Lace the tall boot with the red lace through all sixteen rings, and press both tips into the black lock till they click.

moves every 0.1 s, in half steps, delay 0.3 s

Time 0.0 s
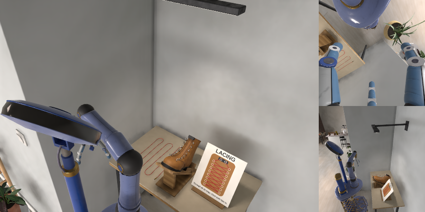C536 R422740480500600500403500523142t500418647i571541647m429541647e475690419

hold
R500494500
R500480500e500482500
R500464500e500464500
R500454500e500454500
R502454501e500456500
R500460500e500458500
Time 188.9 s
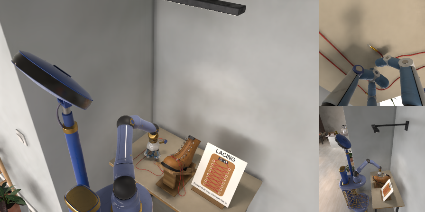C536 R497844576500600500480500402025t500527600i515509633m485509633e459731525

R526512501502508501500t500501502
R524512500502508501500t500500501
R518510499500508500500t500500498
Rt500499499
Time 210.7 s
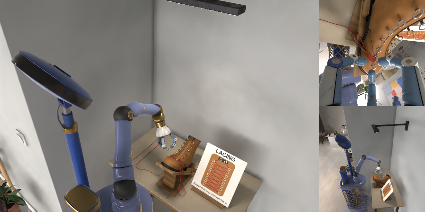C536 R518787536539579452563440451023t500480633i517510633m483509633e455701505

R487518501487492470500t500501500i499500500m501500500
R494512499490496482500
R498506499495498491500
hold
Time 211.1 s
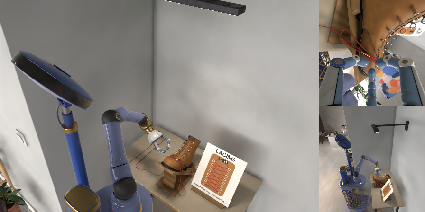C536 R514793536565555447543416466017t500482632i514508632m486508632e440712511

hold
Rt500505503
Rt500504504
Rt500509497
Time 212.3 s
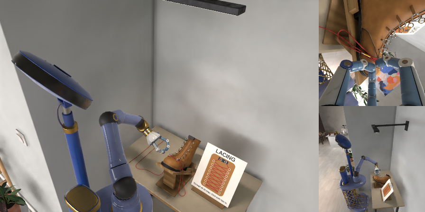C536 R514793536566553447541415467008t500503626i514509633m486509633e439714512

Rt500508492
Rt500507492
R502508501489500500500t500507492
R506516501478502501500t500507491
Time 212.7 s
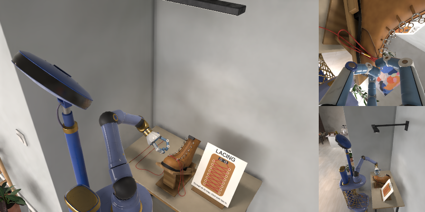C536 R514793536566553447541415467015t500513617i514509633m486509633e439714512

R508524501465502500500t500506491
R509528500461502500500t500506491
R510524498470502499500t500505492
R510514493485500500500
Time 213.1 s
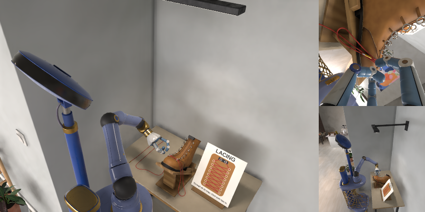C536 R515796536566544439541411480021t500522606i514509633m486509633e440721517

R511508490494500499500
R510506487t500501500
hold
Rt500501502
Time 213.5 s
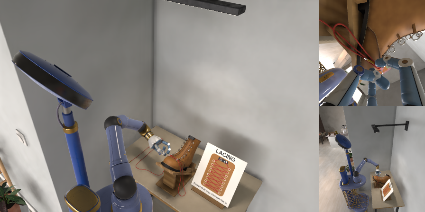C536 R517799535565535433541409493024t500527599i514509633m486509633e442729522

hold
R502500501t500499499
Rt500499499
R503500499
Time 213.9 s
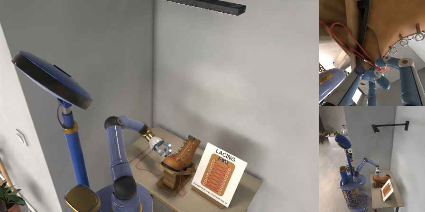C536 R518800534565534433541409493025t500528600i514509633m486509633e442729521

R503502497t500500498
R503502497t500500499
R503502497
Rt500500501
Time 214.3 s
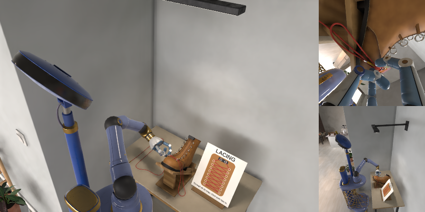C536 R518800534565534433541409493024t500527599i514509633m486509633e442729522

hold
Rt500501502
hold
Rt500499498
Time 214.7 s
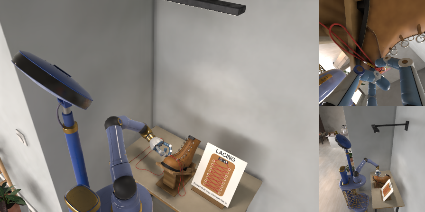C536 R519800534565534433541409493024t500527599i514509633m486509633e442729522

Rt500499499i497498501m503498501
Rt500499499
Rt500500499i496498500m504497500
Rt500500499i496497499m504497499
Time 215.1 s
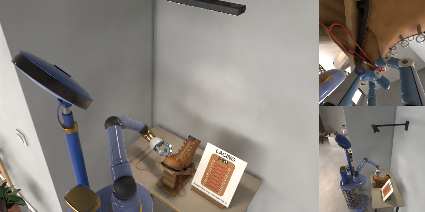C536 R519800534565534433541409493024t500527598i514508633m486508633e442729522

Ri495497498m505497498
Rt500500501i495497498m505497498
Rt500500502i495497498m505497498
Rt500501502i495498498m505498498
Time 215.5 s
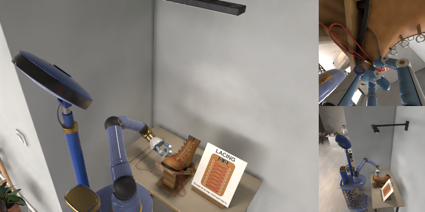C536 R519800534565534433541409493016t500527597i509505633m491505633e442729522

Ri495498498
Rt500500498i495498497
Rt500499499i494498497
Rt500499499i494498497
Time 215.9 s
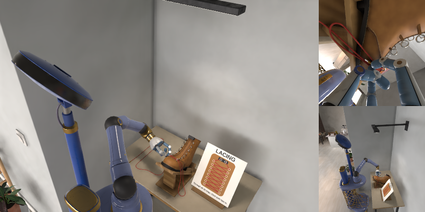C536 R519800534565534433541409493012t500528600i507503632m493503632e442729522

Rt500499500i494498497
Ri494497496
hold
Rt500501500
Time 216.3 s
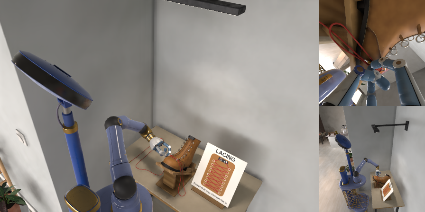C536 R518800534565534433541409493011t500527598i506503632m493502632e442729522

Rt500501501
R500498500t500493513i499501500m503501500
R496494505t500466532i504504500m498504500
R489490510t500462530i509506500m493507500
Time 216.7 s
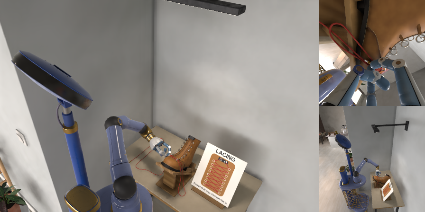C536 R519800534565534433541409493011t500527599i506502632m492502632e442729522

R485488513
R486486511
R491490505t500490504
hold
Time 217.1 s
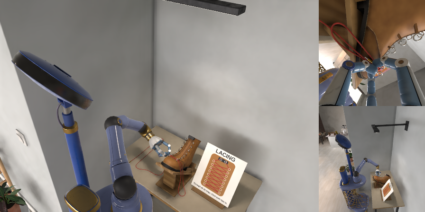C536 R517799535565535433541409493008t500493629i513507633m487507633e442729521

hold
hold
Rt500505502
Rt500504503
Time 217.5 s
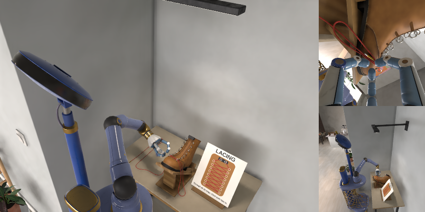C536 R515797536565535433541409493017t500484633i515508632m485508632e441729521

Rt500508498
Rt500510495
Rt500510495
Rt500510494
Rt500509494
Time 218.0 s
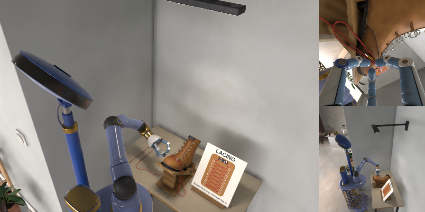C536 R515797536565534433541409493013t500490633i515508632m485508632e441729521

Rt500509493
Rt500509493
Rt500508493
Rt500508492
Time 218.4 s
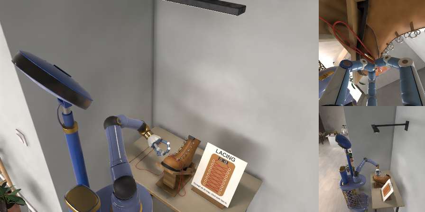C536 R515797536565534433541409493008t500502626i515508632m485508632e441729521

Rt500508492
R500498500499498502500t500507492
R499496502491494516500t500507491
R499494502482488531500t500507491
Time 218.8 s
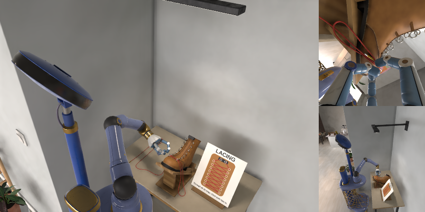C536 R515797536565534433541409493015t500514616i515508632m485508632e441729521

R501490503473480551500t500506492
R501488503465476563500t500506492
R501486503461472568500t500505493
R500488504460472570500
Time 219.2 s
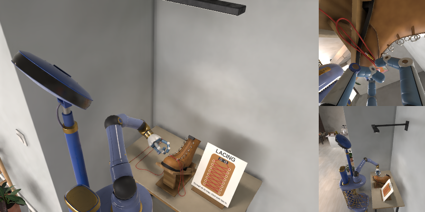C536 R515797536564539434555417505021t500521606i515508632m485508632e445723520

R501488503459472572500
R503488503459472572500t500501500
R504490502460472570500t500501501
R505492502460470570500t500501502
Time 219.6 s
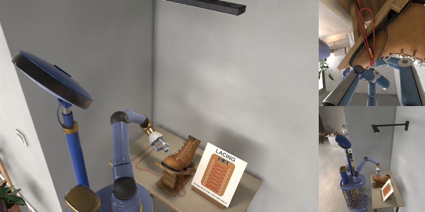C536 R515794537554551433584466542024t500527599i515508632m485508632e456716517

R506494501465464568500t500500501
R507494499474456567500t500499499
R508494497478450569500t500499499
R510496498479450567500t500499499
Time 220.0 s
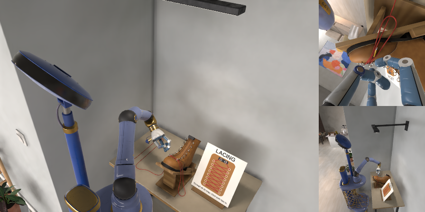C536 R516792538543556429574523563025t500528600i515508632m485508632e466715517

R510498498479450567500t500499498
R510498498479450565500t500500499
R512498497479450565500
R514498498479450567500
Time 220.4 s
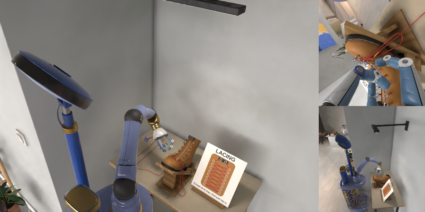C536 R517791538539565434533557575024t500527599i515508632m485508632e474709512

R514498498477452566500t500500501
R512500499479454561500t500501502
R508500497485464548500
R505500498490476533500t500500498
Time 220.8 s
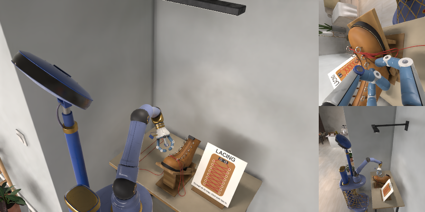C536 R520791537528572436467570564024t500527598i515508632m485508632e482708509

R504498500494488517500t500499499
hold
R500500500t500499499
Rt500500499
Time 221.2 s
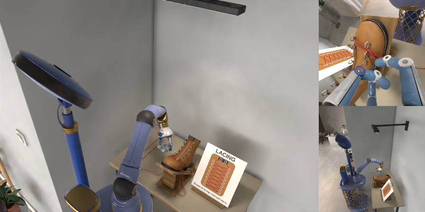C536 R521791537522573435439562549025t500528599i515508632m485508632e487709508

R501500498t500501500
R503500493500504504500t500501501
R504500486500510509500t500501502
R506500481500516511500t500500502
R508500477499520513500
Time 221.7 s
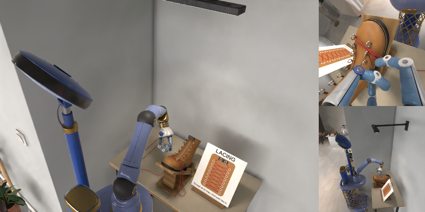C536 R521791537521573435438562549025t500527598i515508632m485508632e488709508

R508502482500514511500t500499498
R507504485499508506500t500499498
R501506487
R500506489
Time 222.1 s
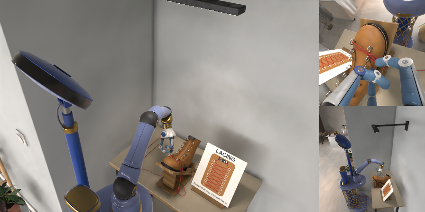C536 R522791532508574433439557556025t500528600i515508632m485508632e492709506

R502504495
hold
Rt500501501
hold
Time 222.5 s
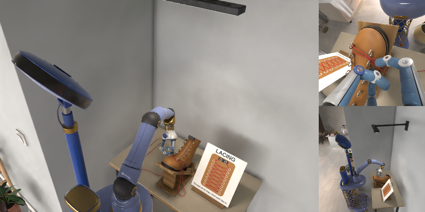C536 R523793530505574433439556557024t500527598i515508632m485508632e493709506

R499500497t500501502
R499502497
R499502497t500499499
R499502497
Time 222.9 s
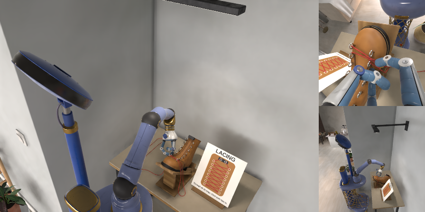C536 R523793530505574433439556557025t500528599i515508632m485508632e493709505

Rt500499498
hold
hold
Rt500500501i496498501m504498501
Rt500501501
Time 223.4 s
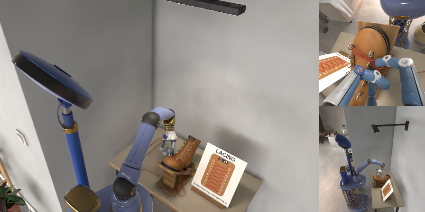C536 R523793530505574433439556557024t500527598i515508632m486508632e493709505

Rt500501502i496498501m504498501
Rt500501502i496498501
Ri496498501
Rt500499499i495498501m502499501
Ri495497500
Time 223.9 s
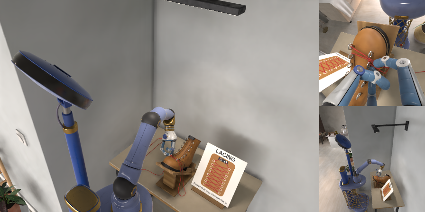C536 R522793530505574433439556557019t500528600i511506633m489506633e493709505

Rt500499498i495497499m502499500
Ri494497498m502499500
Rm503499500
Ri494497497m503499500
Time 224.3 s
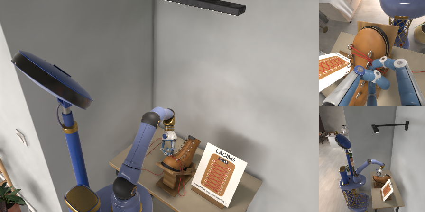C536 R522793530505574433439556557015t500527599i508504634m490505634e493709505

Rt500501501i494497497
Rt500501502i493497497
Rt500501502i494497498m505498500
Ri492496493
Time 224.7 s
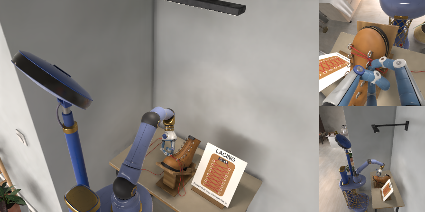C536 R522793530505574433439556557014t500527598i507503634m490504635e493709505

R504502495t500499498i492496493m508497494
Rt500499499i492497494m508497494
Rt500499498i492497493m504498496
hold
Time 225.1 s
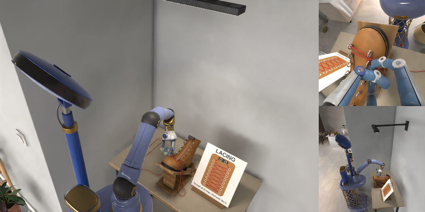C536 R522793530505574433439556557011t500528600i505501632m493504635e493709505

Rm504498498
Rt500500501i492498493
Ri492499493
Rt500501502i492499493
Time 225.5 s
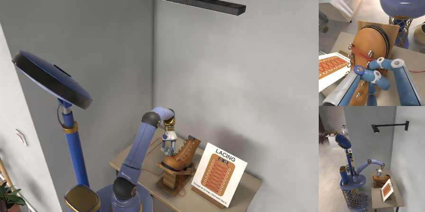C536 R523793530505574433439556557010t500527598i502498629m493505633e493709505

Rt500501502i492499493
Rt500501501i492499493
Rt500500498m504498498
Rt500499498
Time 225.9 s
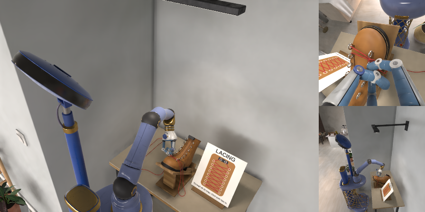C536 R522793530505574433439556557011t500528600i500497626m492505634e493709505

R498498504i492499493
R495498511
R492498518
R488496521i495500495
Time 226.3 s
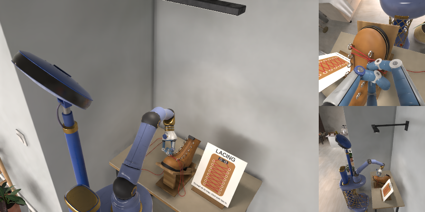C536 R522793530505574433439556557011t500527598i500496626m492504634e493709505

R490494517t500501501
hold
Rt500501502
hold
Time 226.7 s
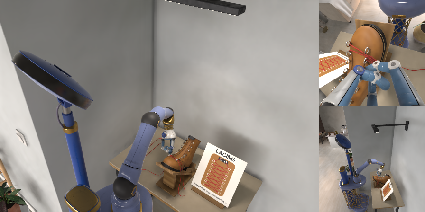C536 R521793533505574433439556557012t500527598i495495621m494504633e492710507

Rt500499499
Rt500493508i508507509m502498499
R502496501503500499500t500468530i513510511m497500499
R500492504505498498500t500460531i517512510m492503499
R501488507511496496500t500464525i514511505m492503498
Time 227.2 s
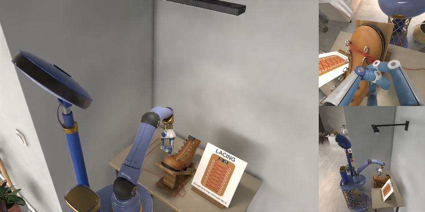C536 R521793533505574433439556557012t500528599i495495622m494505633e492711507

R500486509514494493500t500478511i507507500m494503499
R501488507511494494500t500489506
R500492504508496497500t500495502
Rt500498501
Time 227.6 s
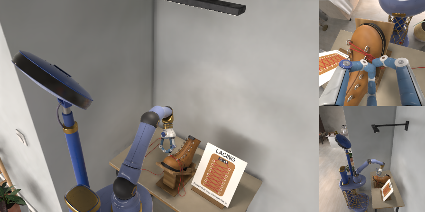C536 R521791535509578438439554559012t500488630i513507632m487508633e491707505

R500498500
hold
hold
Rt500504504
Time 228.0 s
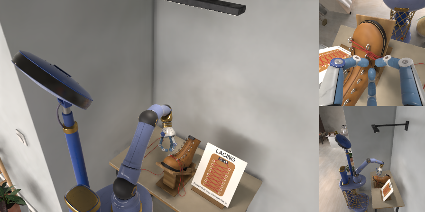C536 R521790535511580441439552560018t500483633i515508633m485508632e490705503

Rt500505504
Rt500511496
Rt500512494
Rt500512493
Rt500512493
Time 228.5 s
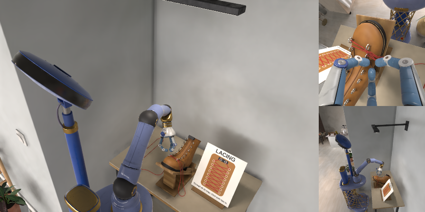C536 R521790535511580441439552560014t500489635i515508633m485508632e490705503

Rt500511492
Rt500511491
Rt500510491
Rt500510490
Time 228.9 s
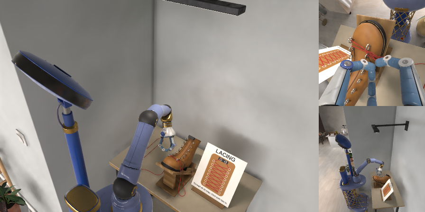C536 R521790535511580441439552560009t500504625i515508633m485508632e490705503

Rt500509490
Rt500509490
R501500498t500508490
R503504488t500507490
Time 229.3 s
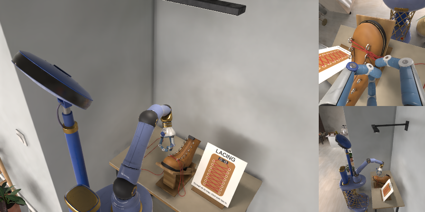C536 R521790535511580441439552560017t500516614i515508633m485508632e490705503

R505508478t500506491
R505508478
R506508483
R505508489t500501500
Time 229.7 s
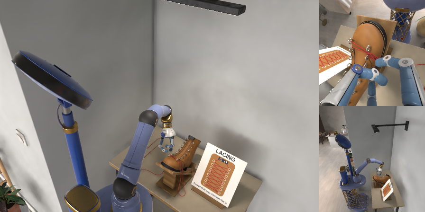C536 R522791533511580441439552560024t500526601i515508633m485508632e490704502

R504508491
R502504495t500500502
Rt500500501
Rt500499498
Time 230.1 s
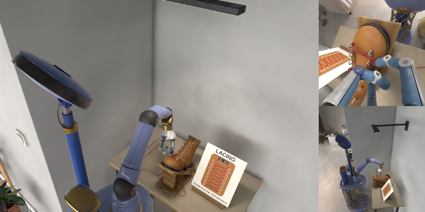C536 R523793530511580441439552560025t500528600i515508633m485508632e491703501

Rt500499498
Rt500499498
R499502497
hold
